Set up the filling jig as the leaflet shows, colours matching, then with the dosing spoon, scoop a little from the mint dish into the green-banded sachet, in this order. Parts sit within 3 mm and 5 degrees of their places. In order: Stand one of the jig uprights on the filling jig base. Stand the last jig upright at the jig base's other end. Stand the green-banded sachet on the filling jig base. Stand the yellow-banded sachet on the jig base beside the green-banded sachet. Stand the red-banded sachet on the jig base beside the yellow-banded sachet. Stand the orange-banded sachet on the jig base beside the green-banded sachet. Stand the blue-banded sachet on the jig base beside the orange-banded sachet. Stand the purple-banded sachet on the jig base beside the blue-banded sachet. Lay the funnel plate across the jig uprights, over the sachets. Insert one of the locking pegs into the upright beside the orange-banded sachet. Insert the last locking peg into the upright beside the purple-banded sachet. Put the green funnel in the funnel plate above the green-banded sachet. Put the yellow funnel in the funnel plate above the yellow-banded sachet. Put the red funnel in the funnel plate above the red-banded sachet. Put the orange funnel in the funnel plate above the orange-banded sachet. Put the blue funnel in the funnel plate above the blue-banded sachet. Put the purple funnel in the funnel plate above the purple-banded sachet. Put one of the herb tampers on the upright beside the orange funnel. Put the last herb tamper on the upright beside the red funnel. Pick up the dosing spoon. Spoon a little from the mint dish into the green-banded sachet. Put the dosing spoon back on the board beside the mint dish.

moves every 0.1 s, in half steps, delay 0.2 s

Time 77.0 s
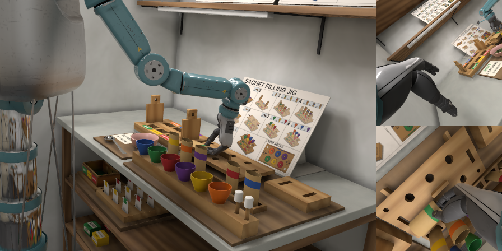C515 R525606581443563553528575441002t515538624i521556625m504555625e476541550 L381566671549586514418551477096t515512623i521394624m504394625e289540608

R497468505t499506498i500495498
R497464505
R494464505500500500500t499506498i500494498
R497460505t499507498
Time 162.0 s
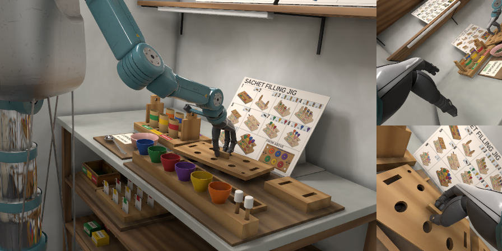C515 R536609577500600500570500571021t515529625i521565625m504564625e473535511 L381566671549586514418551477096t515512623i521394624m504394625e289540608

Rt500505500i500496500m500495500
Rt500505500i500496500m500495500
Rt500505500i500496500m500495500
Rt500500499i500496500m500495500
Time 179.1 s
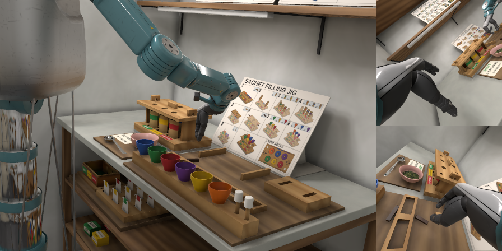C515 R516604585480598497480499598011t515528624i515565625m506544575e484531521 L381566671549586514418551476096t515512623i521394624m504394625e289540608

R501530498
R502514501
R500506500
R500502500
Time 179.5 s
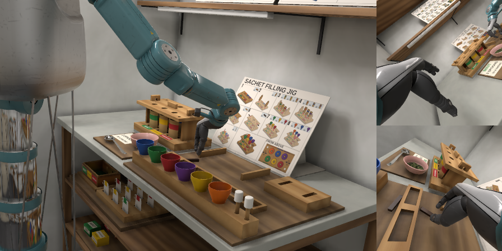C515 R516612584480598496479500598011t515528624i515565625m506544575e483533526 L381566671549586514418551477096t515512623i521394624m504394625e289540608

hold
hold
R500512503499498502500
R502526504
R502532504
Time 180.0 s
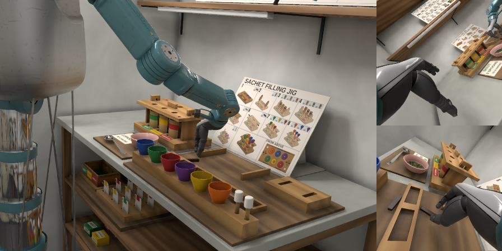C515 R516612584480598496479500598011t515528624i515565625m506544575e483533527 L381566671549586514418551477096t515512623i521394624m504394625e289540608

R500528503
R500518500
R501506498500500500500
hold
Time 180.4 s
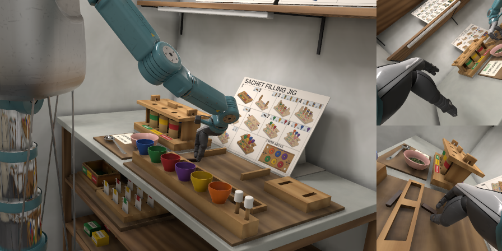C515 R516618585480598495478500598011t515528624i515565625m506544575e483535533 L381566671549586514418551476096t515512623i521394624m504394625e289540608

Rt499504500i500498500
R500500500t500506500i501495500
hold
Rt500506500i501495500
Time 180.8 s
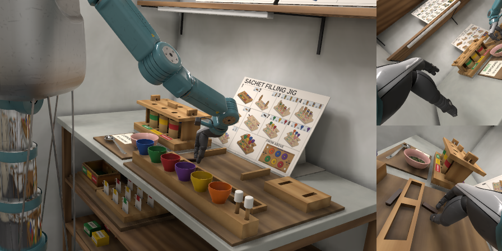C515 R516618584480598495478500598008t515531625i515563625m506544575e483535533 L381566671549586514418551477096t515512623i521394624m504394625e289540608

Rt500505500i500495500
Rt500505500i500495500
hold
Rt500505498i501496498m500500499
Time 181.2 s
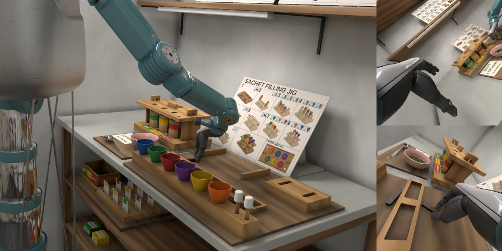C515 R516618584480598495478500598001t515535625i516558626m506544575e483535533 L381566671549586514418551477096t515512623i521394624m504394625e289540608

Rt500508497i501494497m500500497
hold
Rt500508498i501493498m500500497
Rm500500497
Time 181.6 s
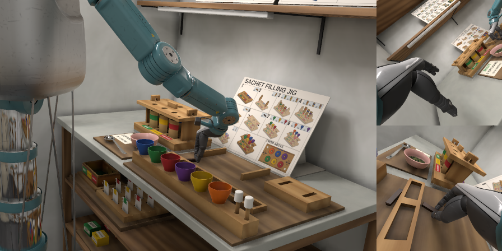C515 R516618584480598495478500598000t515537624i516557625m506544572e483535533 L381566671549586514418551477096t515512623i521394624m504394625e289540608

Rt501505499i501494499m500500497
R500498500i501495499m500500497
R500482500
R502460501
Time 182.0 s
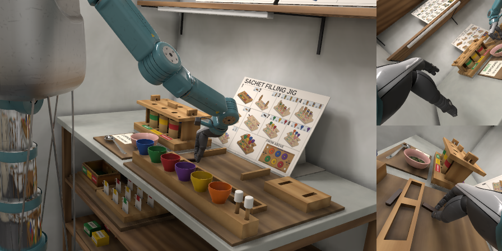C515 R516618585480598495478500598000t515536625i516557626m507544569e483535533 L381566671549586514418551476096t515512623i521394624m504394625e289540608

R498432506500504500500
R492414514500506500500
R486406527502510501500
R479406539502516501500
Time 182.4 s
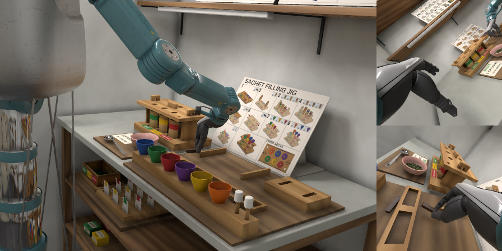C515 R516605586480598495480501598000t515536625i516558626m507544568e484531523 L381566671550586514418551477096t515512623i521394624m504394625e289540608

R475414553502524501500t500506498
R471424565500528503500i501494498
R466438576500532503500t501507498i501493498m500500499
R461450583500536500500i501492498m500500498
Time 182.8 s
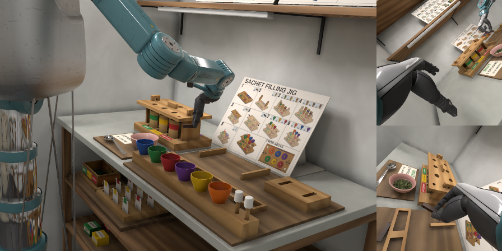C515 R511587597479598499496500600000t515537625i516558626m507544568e485527516 L381566671550586514418551477096t515512623i521394624m504394625e289540608

R460462584500538500500t501508498m500500497
R459470586502538501500
R459480586502536501500e479540554
R460486584502536501500
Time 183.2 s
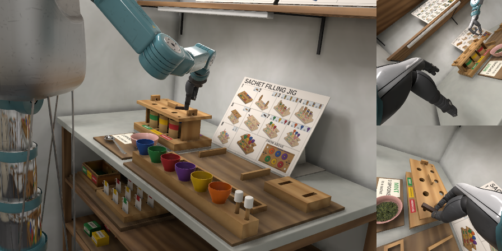C515 R502578615480598504522501597000t515537625i516557626m507544565e485530521 L381566671549586514418551476096t515512623i521394624m504394625e289540608

R460490584500538500500
R459492586500538500500
R460492587501536498500
R461492585501536498500
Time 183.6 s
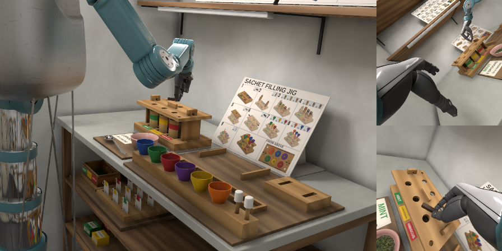C515 R494576633481598509548501588000t515537625i516557626m507544565e478539537 L381566671549586514417551476096t515512623i521394624m504394625e289540608

R460496584500538500500
R460502584500538500500
R460516584501536498500
R462530578501532498500
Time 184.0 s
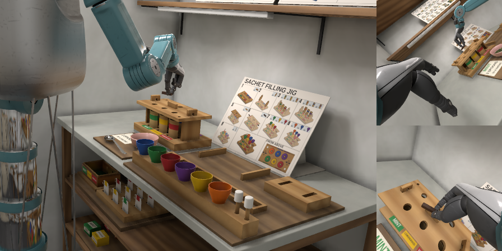C515 R485575652484598514570501572000t515537625i516557626m507544565e467545557 L381566671549586514417551476096t515512623i521394624m504394625e289540608

R472542556501524498500
R485548531501514498500
R495540511
R499524502500502500500e506500499
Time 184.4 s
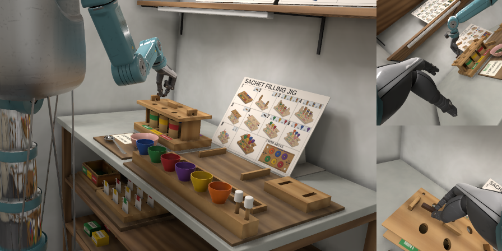C515 R479583665488598517582500558000t515537625i516557626m507544565e456545570 L381566671549586514418551476096t515512623i521394624m504394625e289540608

R501512498t501505499i501494498e512498496
R501506498i501495498m500500501
R500502500m500500502
R500502500
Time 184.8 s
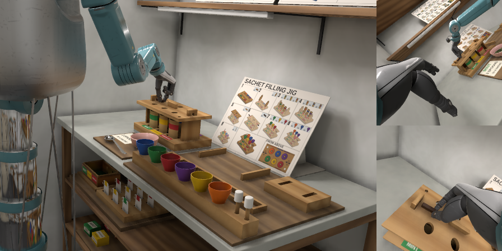C515 R479586665488598517582500557000t515536625i516557626m507544565e457545570 L381566671549586514418551477096t515512623i521394624m504394625e289540608

Rm500500502
hold
hold
R499500502502502501500
R496502502503504500500
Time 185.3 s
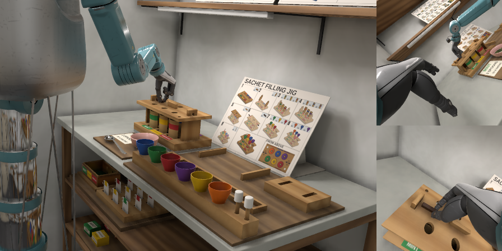C515 R479586665488598517582500557000t516536625i516557626m507544568e457545570 L381566671549586514418551477096t515512623i521394624m504394625e289540608

R495502504503506500500
R495502504503506500500e503498502
R495502507e511496505
R495502511e510494507
